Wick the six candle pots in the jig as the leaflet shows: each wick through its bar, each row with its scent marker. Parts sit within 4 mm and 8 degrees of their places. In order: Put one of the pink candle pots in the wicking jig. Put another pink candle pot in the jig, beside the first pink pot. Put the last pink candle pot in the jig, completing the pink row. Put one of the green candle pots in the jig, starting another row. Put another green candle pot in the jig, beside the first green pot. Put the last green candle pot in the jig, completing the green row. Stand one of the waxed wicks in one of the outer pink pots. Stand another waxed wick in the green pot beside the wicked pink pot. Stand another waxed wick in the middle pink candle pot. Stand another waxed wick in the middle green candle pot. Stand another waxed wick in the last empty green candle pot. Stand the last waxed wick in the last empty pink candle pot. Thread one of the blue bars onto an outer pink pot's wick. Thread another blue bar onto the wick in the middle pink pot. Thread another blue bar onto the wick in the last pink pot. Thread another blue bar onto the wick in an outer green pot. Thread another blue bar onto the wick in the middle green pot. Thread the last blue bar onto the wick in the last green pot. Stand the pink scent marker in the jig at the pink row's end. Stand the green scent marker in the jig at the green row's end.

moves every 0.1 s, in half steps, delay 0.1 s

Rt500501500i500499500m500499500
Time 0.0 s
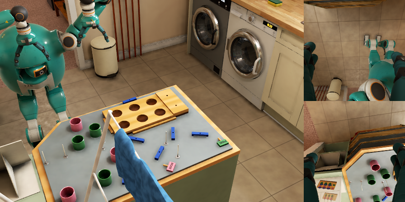C537 R348698597500600499593500538126t500425646i512574647m488574647e279662577 L416697636500600501407500462126t500575645i512426647m488426647e425664706

Rt500509500i500491500m500491500
R500500500500502500500t500512500i500488500m500488500
Rt500511500i500489500m500489500
Rt500508499i500490499m500490499
Rt500507500i500489500m500489500
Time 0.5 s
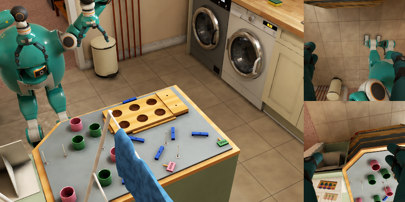C537 R348698597500600499593500537107t500437646i512561647m488561647e279662577 L416697636500600501407500462126t500575645i512426647m488426647e425664706

Rt500506500i500489500m500489500
Rt500506500i500488500m500488500
Rt500507500i500490500m500490500
Rt500507500i500496500m500496500
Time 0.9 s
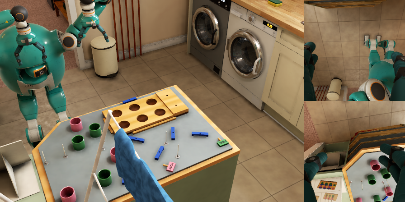C537 R348698597500600499593500537087t500444646i512548647m488548647e279662577 L416697636500600501407500462126t500575645i512426647m488426647e425664706

Rt500508500i500496500m500496500
Ri500500499m500500499
Rt500499500i500496500m500496500
Rt500501500i500499500m500499500
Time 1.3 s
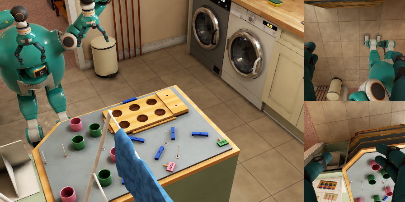C537 R348698597500600499593500537075t500452646i512544646m488544646e279662577 L416697636500600501407500462126t500575645i512426647m488426647e425664706

Rt500503499
Rt500503500i500498500m500498500
R500500500498504501500t500504500i500501500m500501500
R500500500496508501500t500503500i500497500m500497500
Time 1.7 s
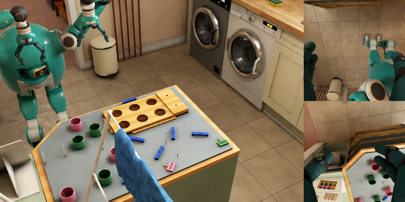C537 R348698597500600499593500536071t500454646i512542647m488542647e279662577 L416697636500600501407500462126t500575645i512426647m488426647e425664706

R501500502492514502500t500502500i500501500m500501500
R501500502490522501500
R501500502488528502500
R500500500485530500500
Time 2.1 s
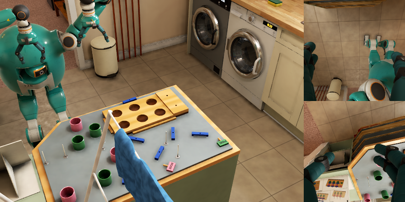C537 R348699597498600492598504521070t500456645i512543647m488543647e280659580 L416697636500600501407500462126t500575645i512426647m488426647e425664706

R501500502484532501500
R501500502485534500500
R501500502485530499500e504478524
R500500500487526498500
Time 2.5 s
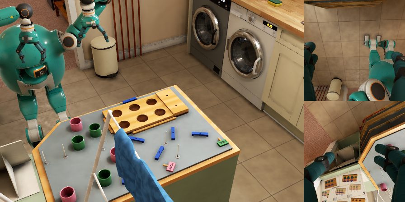C537 R348699597495598482600505497070t500456646i512543647m488543647e282655584 L417697636500600501407500462126t500575645i512426647m488426647e425664706

R500500500489520499500e508498506
R500500500493514498500
R500502500496508499500e506508494
hold
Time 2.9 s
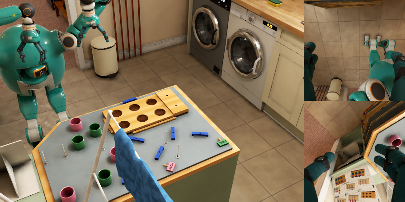C537 R348698597494597476599503485070t500456646i512543647m488543647e283655585 L417697636500600501407500462126t500575645i512426647m488426647e425664706

R500500500500500500500
hold
hold
B501501500
B504505501
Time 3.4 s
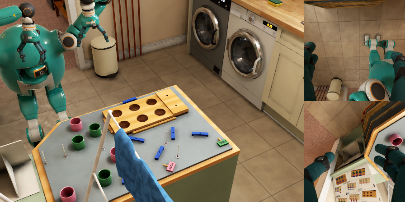C537 R348698597494597476599503485070t500456646i512543647m488543647e283655584 L416697636500600501407500462126t500575645i512426647m488426647e425664706

B509510502
B514515503
B518520504
B521524504
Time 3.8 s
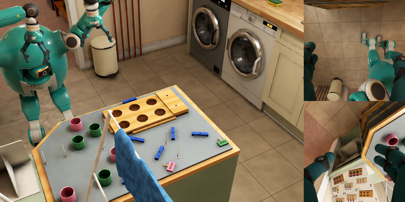C537 R356698594494597476599503486070t500456646i512543647m488543647e292655581 L424697634500600501408501462126t500575645i512426647m488426647e433664704

B525528505
B528531506
B530533506
B531535506
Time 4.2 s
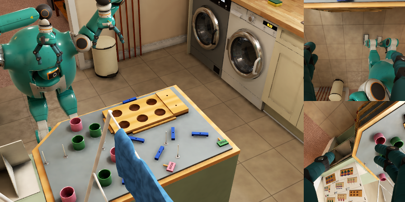C537 R375698589494597476599503487070t500456646i512543647m488543647e310655575 L442697630500600501408500460126t500575645i512426647m488426647e449664700

B532537507
B533537507
B534537507
B533536507
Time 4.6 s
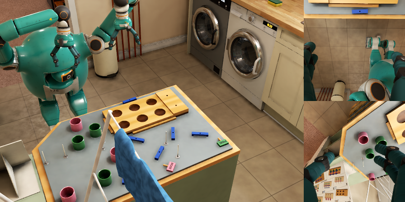C537 R397698584495597476599503489070t500456646i512543647m488543647e332655568 L463697626500600501409500458126t500575645i512426647m488426647e469664696

B532535506
B529533506
B527531506
B524527505
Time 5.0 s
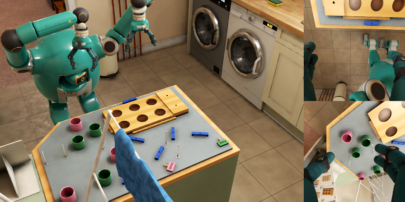C537 R417698579495597476600503491070t500456646i512543647m488543647e353655562 L483697622500600501410500457126t500575645i512426647m488426647e487664692

B521523504
B517519503
B513515503
B508510502
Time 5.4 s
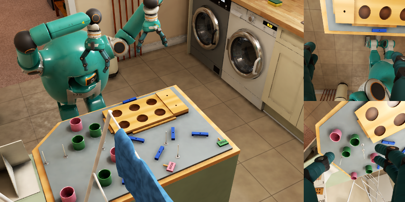C537 R429699576495597476600503492070t500456646i512543647m488543647e365655559 L494697620500600501410500456126t500575645i512426647m488426647e498664690

B504504501
hold
hold
hold
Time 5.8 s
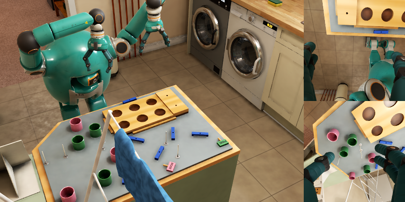C537 R430698575495597476600503492070t500456646i512543647m488543647e366655558 L495697620500600501410501455126t500575645i512426647m488426647e499664690

hold
hold
hold
hold
Le508506498
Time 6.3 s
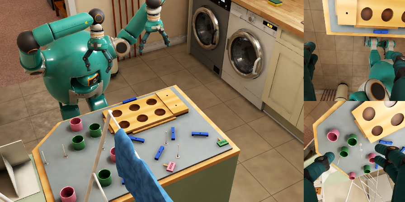C537 R430698576495597476600503492070t500456646i512543647m488543647e366655558 L495697620500600501410500455126t500575645i512426647m488426647e499664690

Le519514494
Le526520490
L500504500497500499500t500493500i500507500m500507500
L499518498494502496500t500488500i500512500m500512500
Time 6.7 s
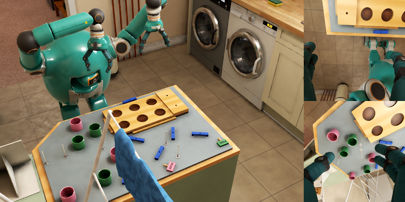C537 R431698576495597476600503493070t500456646i512543647m488543647e366655558 L495697620500600501410500455126t500575645i512426647m488426647e503667689

L499532498491506492500t500488500i500512500m500512500e517526513
L501542496484508488500t500490500i500511500m500511500e520536523
L503546495480510483500t500493500i500511500m500511500e531550524
L501544496480510483500t500495500i500511500m500511500
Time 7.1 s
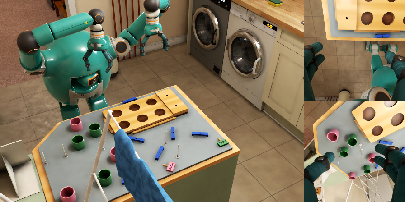C537 R430698576495597476600503493070t500456646i512543647m488543647e366655558 L496705619507599491409503459103t500561646i512441647m488441647e508675693

L501540496482508485500t500495500i500511500m500511500
L500538494482508485500t500494500i500511500m500511500
L498546494479510481500t500493500i500504500m500504500
L494556487479512480500t500492500i500504500m500504500
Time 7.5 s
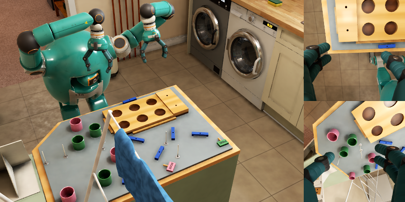C537 R431699575495597476600503493070t500456646i512543647m488543647e366655558 L496714617518595476407509465084t500555646i512454647m488454647e510682699

L485554461482514485500t500491500i500503500m500503500
L480544437491516490500t500501500i500502500m500502500
L479530435497514497500t500502500
L479516442500510500500t500498500i500501500m500501500e584576368
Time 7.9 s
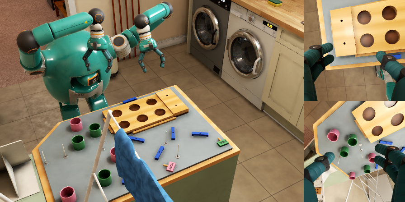C537 R430698576495597476600503492070t500456646i512543647m488543647e366655558 L493724608524590464405516474075t500548646i512456647m488456647e517687690

L480506445501510502500e567580363
L473506431503514503500t500499500e541558361
L468512414506516504500t500496500i500504500m500504500
L462512403503520503500t500498500i500501500m500501500e506534368
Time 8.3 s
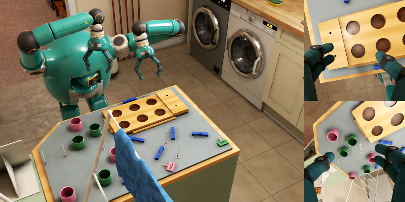C537 R431698576495597476600503493070t500456646i512543647m488543647e367655558 L488726594519591464402514483073t500547646i512457647m488457647e527701659

L462514401504522505500t500496500i500503500m500503500e491520387
L464512400504524505500t500499500i500499500m500499500e484518398
L463514398502526506500e480524406
L463514398499528504500
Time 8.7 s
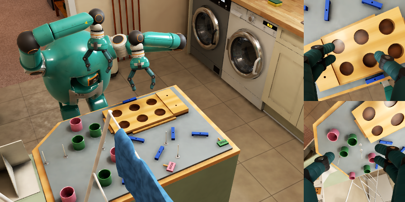C537 R430698576495597476600503492070t500456646i512543647m488543647e367655558 L479729572510593465401511500068t500544646i512459647m488459647e524706635

L462514401499528504500
L462514401500526506500
L464514400498526507500
L466516400498526507500
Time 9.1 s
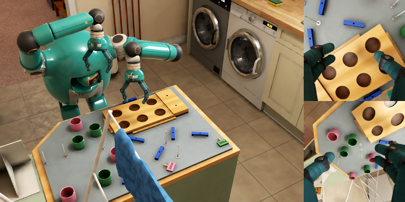C537 R430698576495597476600503492070t500456646i512543647m488543647e367655558 L470732551499594465402506520069t500544646i512458647m488458647e516710618

L466518400497526505500
L464520400496524506500
L464524402496522506500
L466530402496522506500
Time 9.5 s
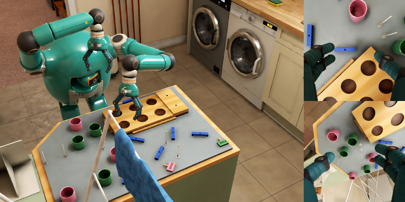C537 R430698576495597476600503492070t500456646i512543647m488543647e367655558 L462737529489593466408503538069t500544646i512458647m488458647e505713604

L467536404494520506500
L470544415496516506500
L478548431495514504500
L487546454494510502500
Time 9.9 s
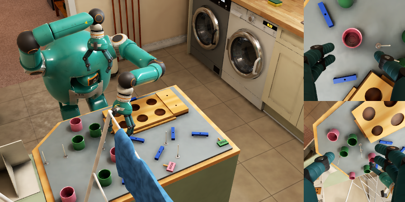C537 R430698576495597476600503492070t500456646i512543647m488543647e367655558 L454745510481592467414500551069t500544646i512458647m488458647e493717594

L496538476496506501500
L499524492
hold
L502500499499500503500
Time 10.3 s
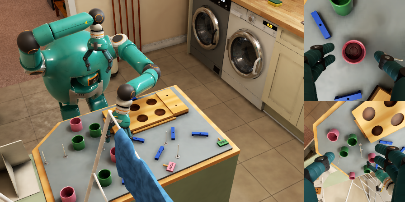C537 R431698576495597476600503493070t500456646i512543647m488543647e367655558 L453752506479592466416500554069t500544646i512458647m488458647e491719592

hold
Li500501500m500501500
L500510500t500496500i500505500m500505500
L499524498
